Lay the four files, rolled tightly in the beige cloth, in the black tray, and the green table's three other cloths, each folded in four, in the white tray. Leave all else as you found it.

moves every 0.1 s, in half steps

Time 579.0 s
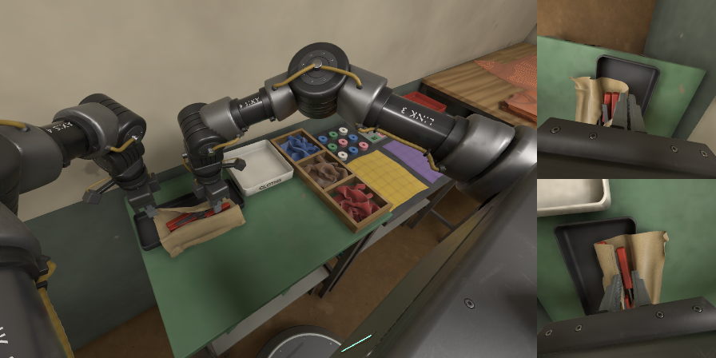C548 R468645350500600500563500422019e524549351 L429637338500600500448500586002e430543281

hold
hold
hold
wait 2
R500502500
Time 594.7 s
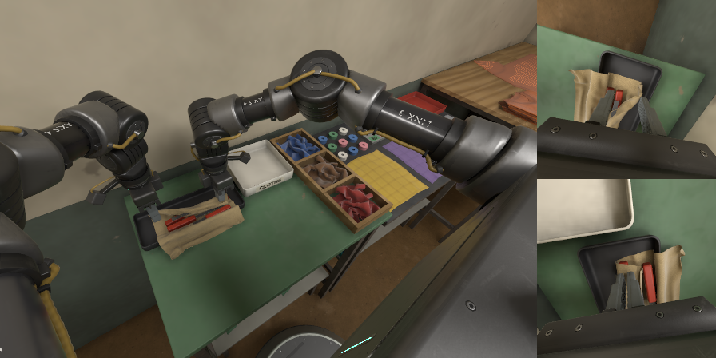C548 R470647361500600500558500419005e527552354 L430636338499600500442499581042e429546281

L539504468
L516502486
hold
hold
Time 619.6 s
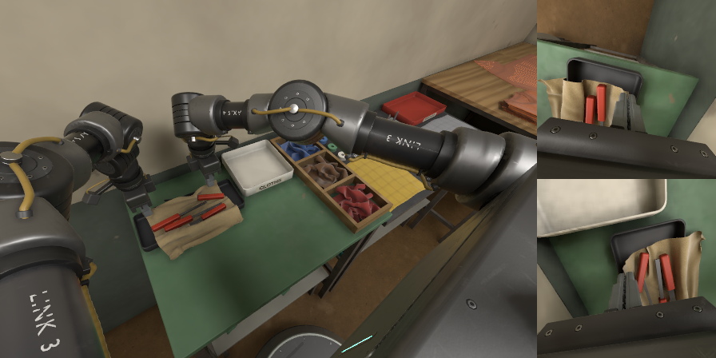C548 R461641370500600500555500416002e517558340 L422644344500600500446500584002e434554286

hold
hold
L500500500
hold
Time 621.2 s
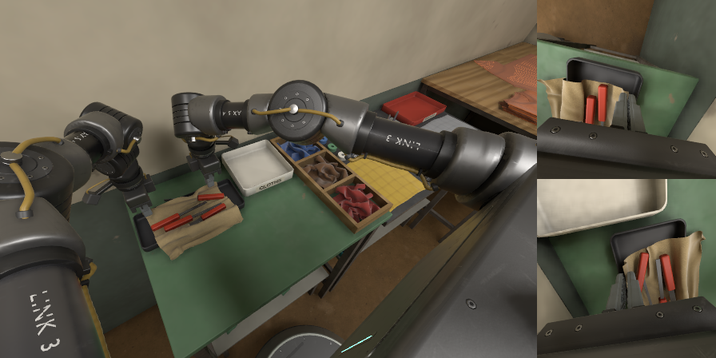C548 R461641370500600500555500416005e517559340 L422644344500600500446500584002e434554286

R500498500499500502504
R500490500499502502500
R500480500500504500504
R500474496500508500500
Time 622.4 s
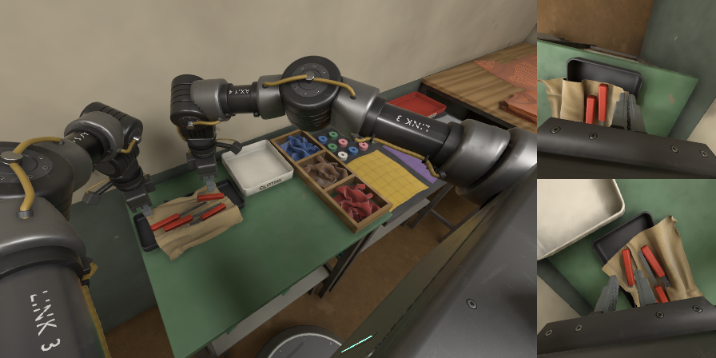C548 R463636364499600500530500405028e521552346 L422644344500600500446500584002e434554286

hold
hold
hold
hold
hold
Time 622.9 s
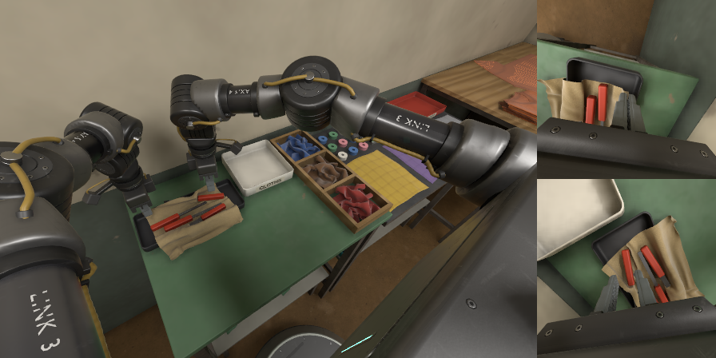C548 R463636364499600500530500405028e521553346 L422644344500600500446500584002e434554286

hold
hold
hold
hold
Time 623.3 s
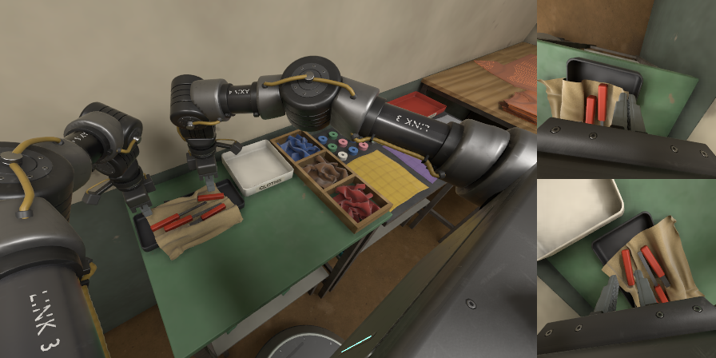C548 R463636364500600500530500405028e521553346 L422644344500600500446500584002e434554286

hold
R501512498500504500497
R504526498501508498500
R504538498501510498500
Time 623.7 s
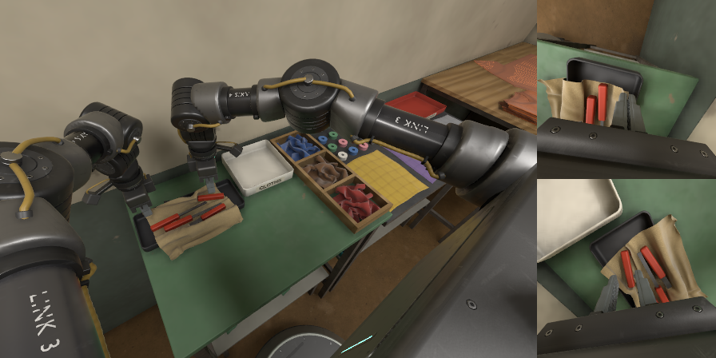C548 R463638364500600500527500404028e521554346 L422644344500600500446500584002e434554286

R504542498500508500500
R503536499500506500500
R503528499
R499524497
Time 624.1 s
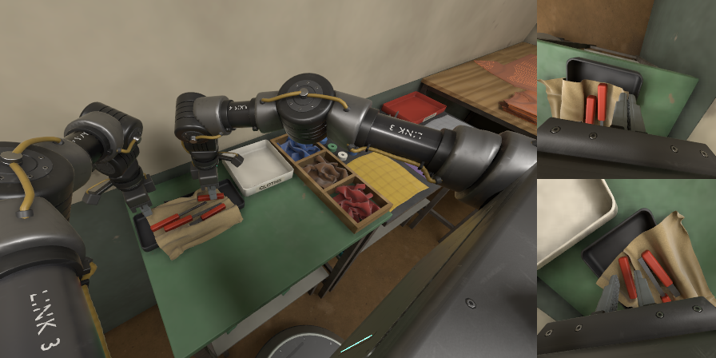C548 R464646364500600500523500403025e521560346 L422644344500600500446500584002e434554286

R498522499
R500516500
R502512501
hold
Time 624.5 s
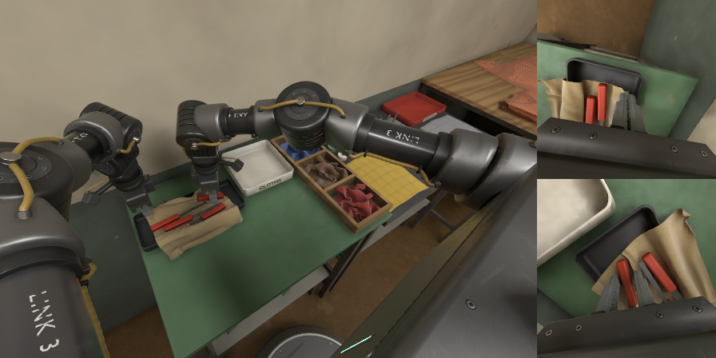C548 R464650363500600500523500403025e520563345 L422644344500600500446500584002e434554286

hold
hold
hold
R500500500500500500490
R500500500500500500490
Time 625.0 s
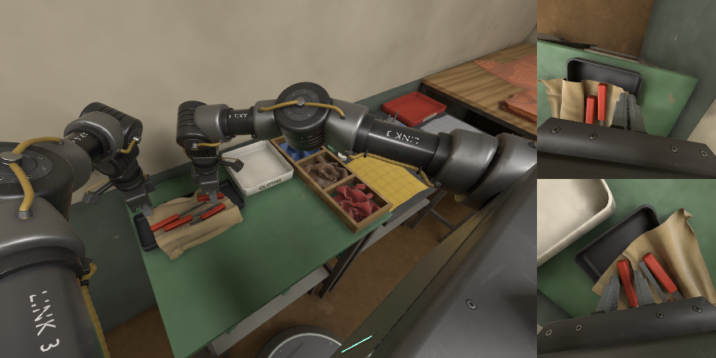C548 R464650363500600500523500403025e520563344 L422644344500600500446500584002e434554286

R500500500500500500490
R500498500500500500492
hold
hold
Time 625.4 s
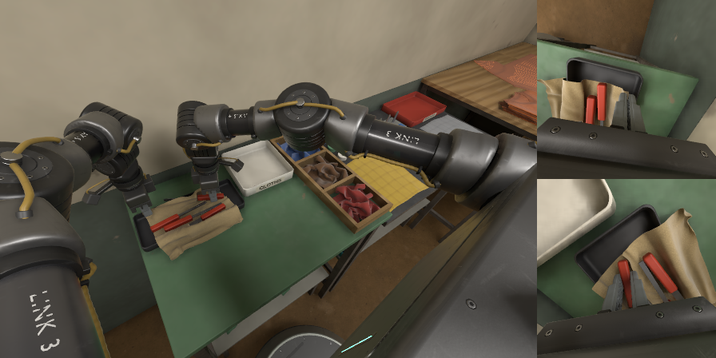C548 R464650363500600500523500403014e520563344 L422644344500600500446500584002e434554286

hold
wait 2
R504494500499500497500
R509490501500502496500
R514486500503504492500
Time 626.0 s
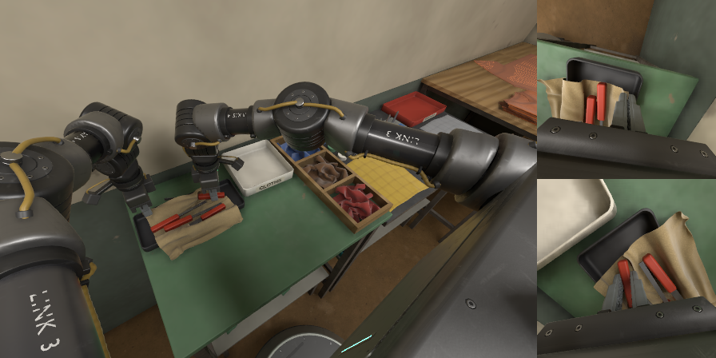C548 R465649364503600500522500402014e519562344 L422645344500600500446500584002e434554286

R519484500504506490500e498482496
R522484500502508489500e498480496
R526484500502510489500e499482502
R527488496501514491500e503486507
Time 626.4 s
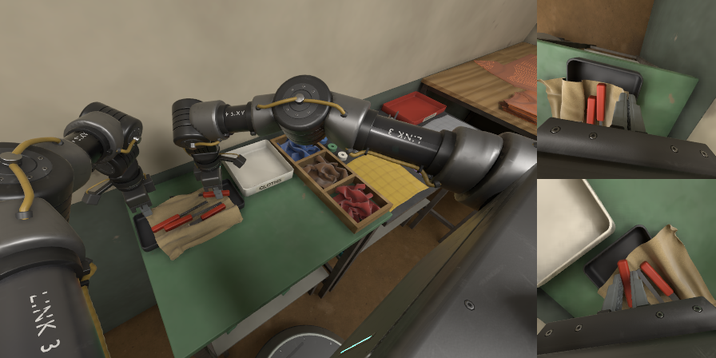C548 R470645363510599502516500401014e519559343 L422644344500600500446500584002e434554286

R528490494501516491500e507486507
R526494493500516493500e509486513
R525496490500514493500e509486520
R525496490500514496500e514486523 Le498496499
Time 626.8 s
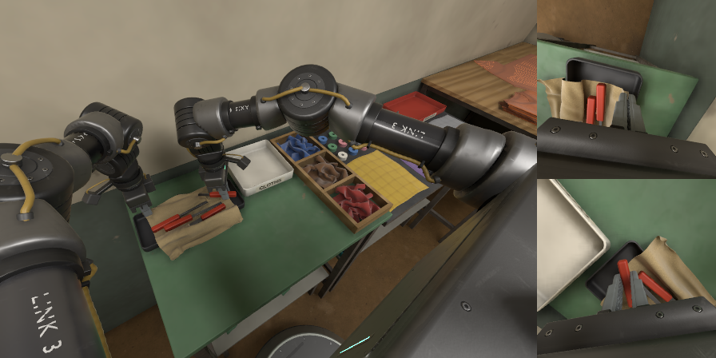C548 R475645362515599501505500400014e521556346 L422645344500600500446500584002e434554286

R525496490499514497500e518486523
R525496490499512497500e517484522
R526502488499510497500e517488525
R525498490499510497500e518486523
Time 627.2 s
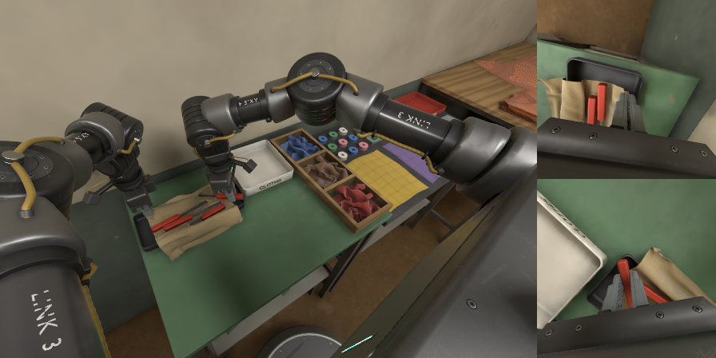C548 R480644360517599499496500400014e525553351 L422644344500600500446500584002e434554287

R527496491499510497500e521486527
R531496489500508500500e525480528
R531496489500506500500
R534498488500506500500
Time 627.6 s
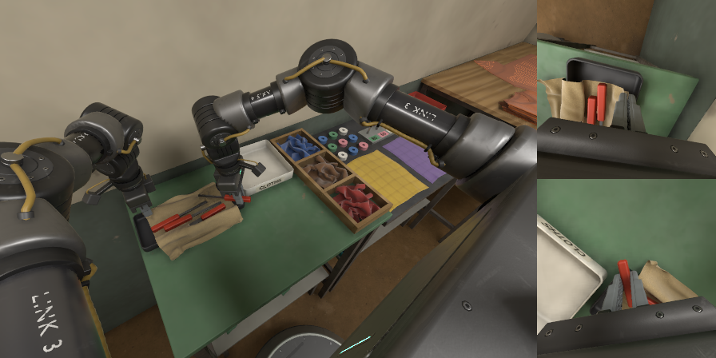C548 R486644357517598498490500400014e530549357 L422644344500600500446500584002e434554286

R528496489498506499500
R523498493498504499500
R516500494500504500500
R509500496500502500500
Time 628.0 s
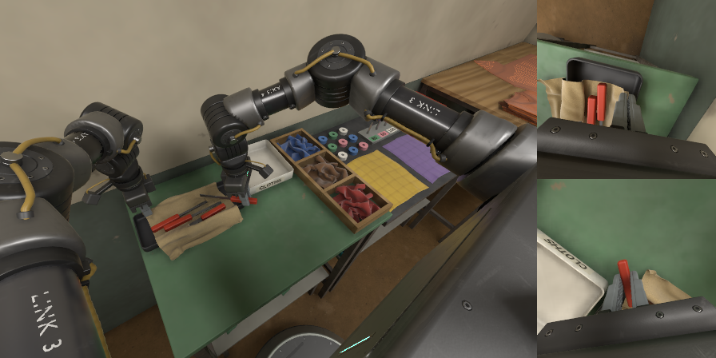C548 R491643356517598498487500401014e534548362 L422644344500600500446500584002e434554286

hold
hold
hold
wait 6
R494492501501494506500
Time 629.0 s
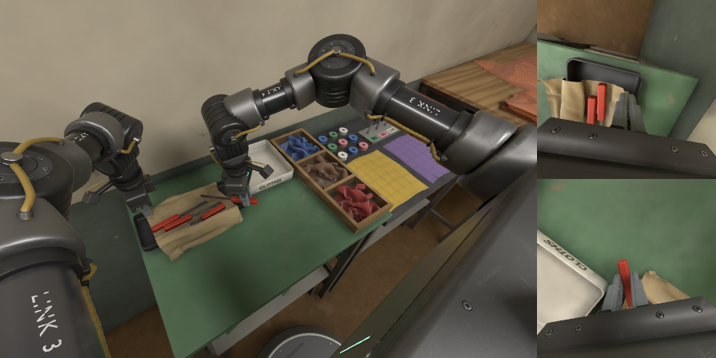C548 R491643356517598497487500401014e534548362 L422644344500600500446500584002e434554286

R488486504501486513500
R482482505502478515500
R480486506500474514500
R475492505500472512500
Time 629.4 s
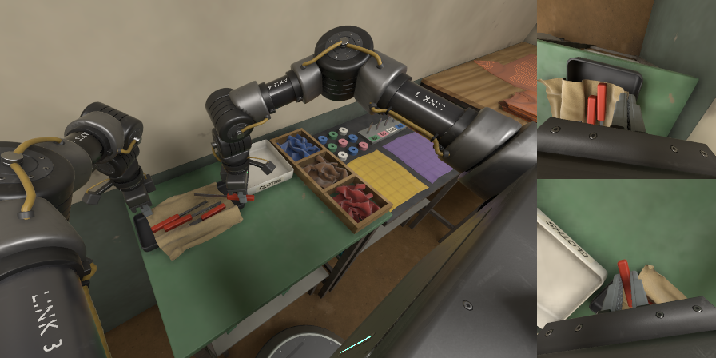C548 R488641356509600500499500400014e537545364 L422644344500600500446500584002e434554286

R470498507497470508500
R465504506498468506500
R462504507500466504500
R461506506500466504500
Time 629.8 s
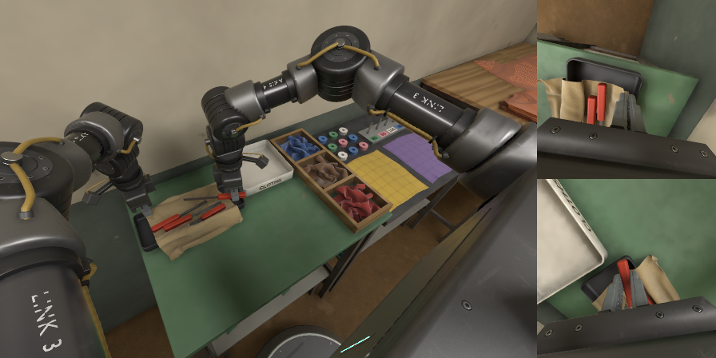C548 R480641358503600500524499403014e534545361 L422645344500600500446500584002e434554286

R458506506500466504500
R458506506500466504500
R461506506500468504500
R466504505501472503500
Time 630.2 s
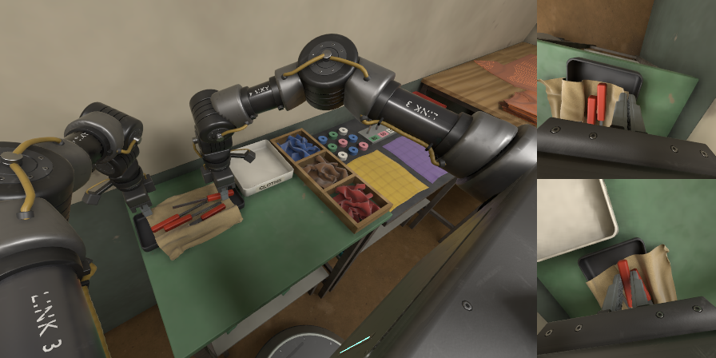C548 R472642359501600500548500412014e528547355 L422644344500600500446500584002e434554286

R473504504501478503500
R480502502499484502500
R487502501500490500500
hold
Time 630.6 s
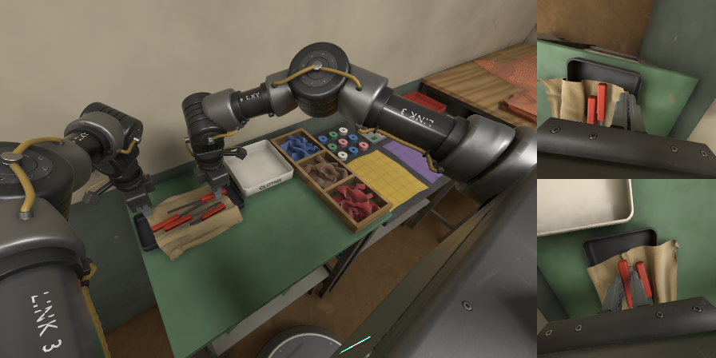C548 R467643360500600500559500419014e525549351 L422644344500600500446500584002e434554286

R498500499500498500500
R500500500
hold
hold
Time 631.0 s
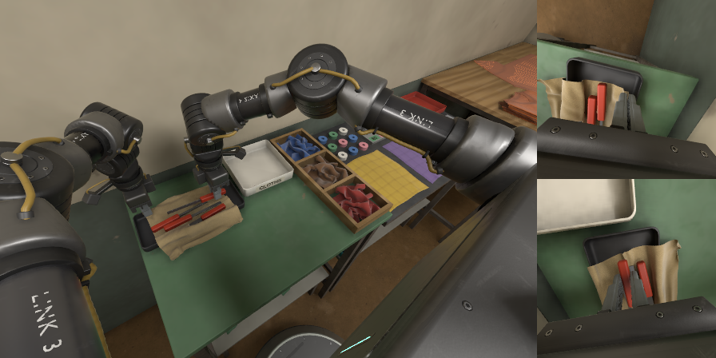C548 R467643360500600500559500419014e525549351 L422644344500600500446500584002e434554286

R498506499502500497500e491514492
R497514501506500494500e482526477
R496518500507500493500e477530466
R496516500506500494500e477528466
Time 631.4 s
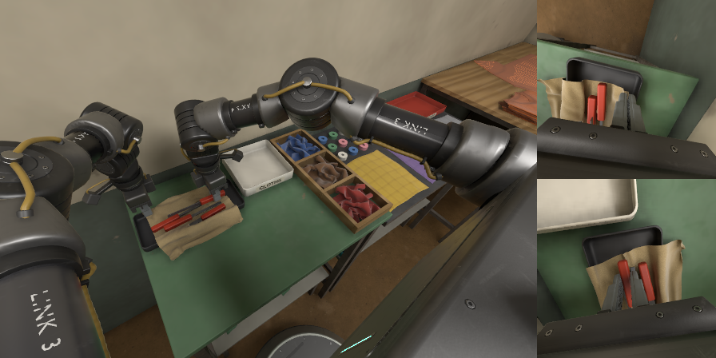C548 R466646360504600503559500419014e522553347 L422645344500600500446500584002e434554286

R497510501503500495500e486518477
R500504500
hold
hold
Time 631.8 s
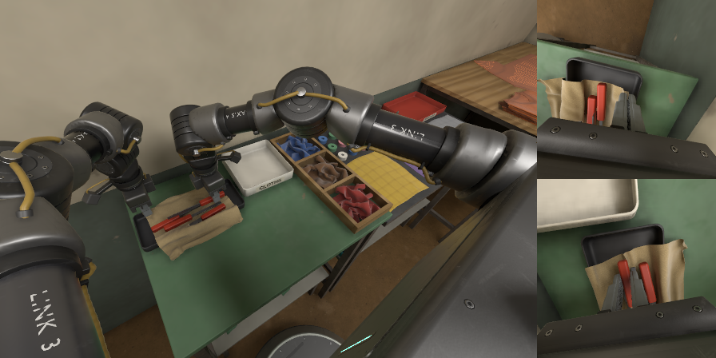C548 R466647360506600504559500420014e519556344 L422644344500600500446500584002e434554286

hold
hold
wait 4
R500502500500502500500
R500506500
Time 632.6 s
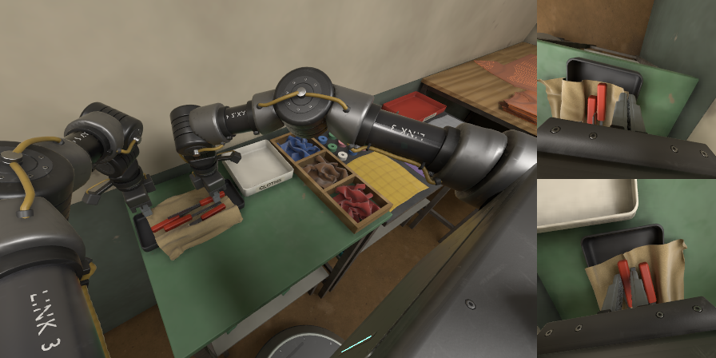C548 R466647360506600504559500419014e519556344 L422644344500600500446500584002e434554286

R500510500500502500500
R500510500
R500510500
R500510500
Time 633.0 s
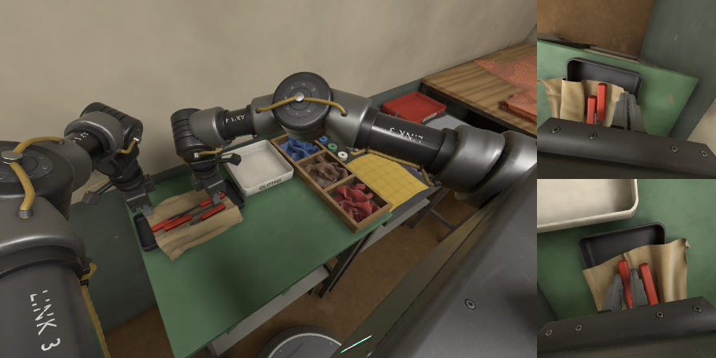C548 R466649360506600504558500419014e519558343 L422644344500600500446500584002e434554286

R500508500
R500506500
hold
hold
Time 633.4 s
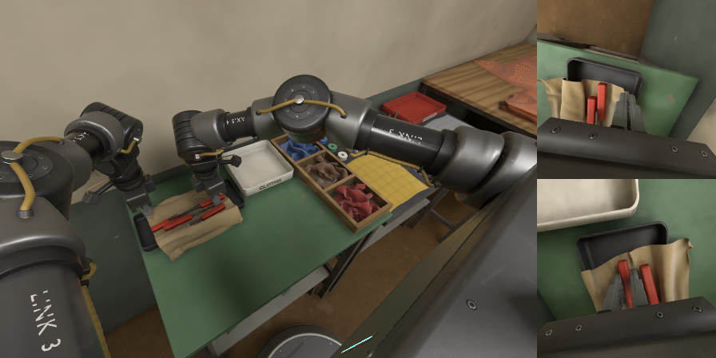C548 R466650360505600504558500419014e519559343 L422644344500600500446500584002e434554286

hold
hold
hold
R503500499502498497500
hold
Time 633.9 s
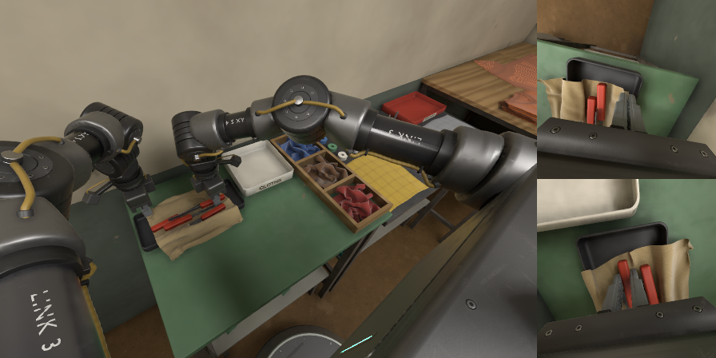C548 R466650360506600504559500419014e519559343 L422644344500600500446500584002e434554286

R500500500502498497500
R500500500502498497500
hold
hold
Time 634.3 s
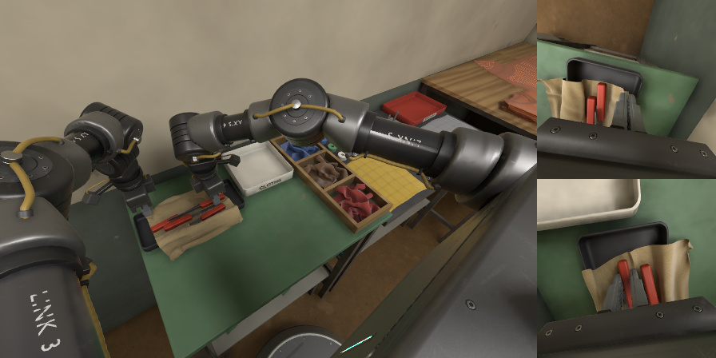C548 R466650360507600505559500420014e518559341 L422644344500600500446500584002e434554286

R503502499501500498507
R503502499501500498510
R503502499503500499505
R503500499
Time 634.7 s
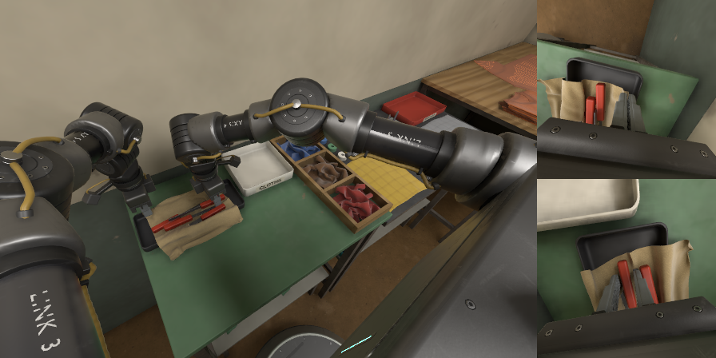C548 R466650360507600506559500420024e518559341 L422644344500600500446500584002e434554286

R500490500
R500478500499500502497
R500472500496500502500
R504472498495498504500
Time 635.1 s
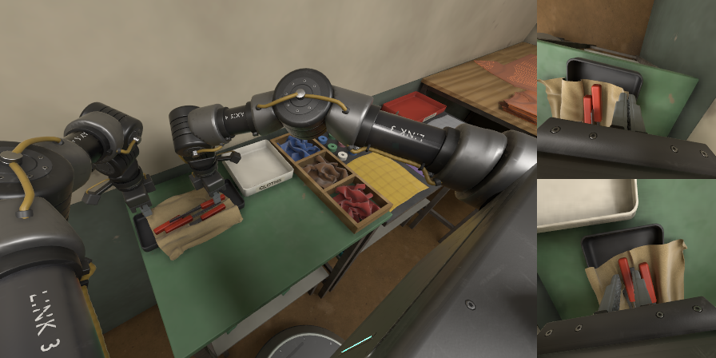C548 R466646360506600504559500420020e519556343 L422644344500600500446500584002e434554286

R509480487496496507500
R516486472496494507500
R517492466495494504500
R516494468495494504500
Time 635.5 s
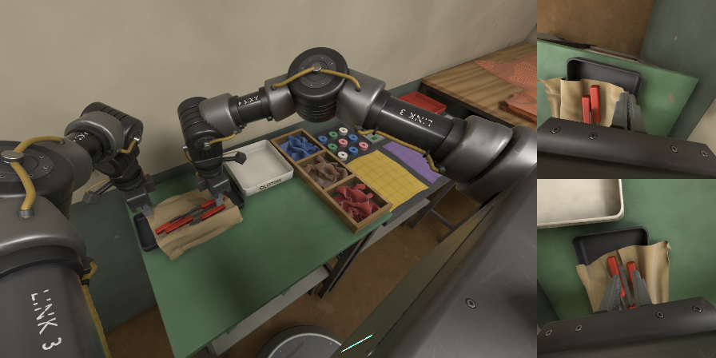C548 R469643355502600502563500422020e525551351 L422644344500600500446500584002e434554286

R508498479498496503503
R504498493
hold
hold
hold
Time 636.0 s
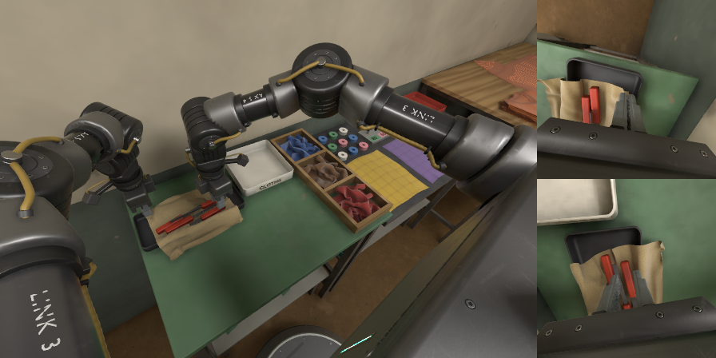C548 R470643353500600501564501423023e526550353 L422644344500600500446500584002e434554286

hold
hold
hold
hold
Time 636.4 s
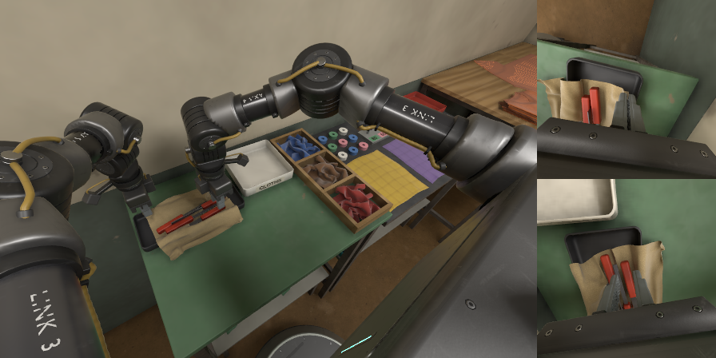C548 R470643353500600501564501423023e526550353 L422644344500600500446500584002e434554286

hold
hold
hold
R500508500498500499497
R501516498498500499496
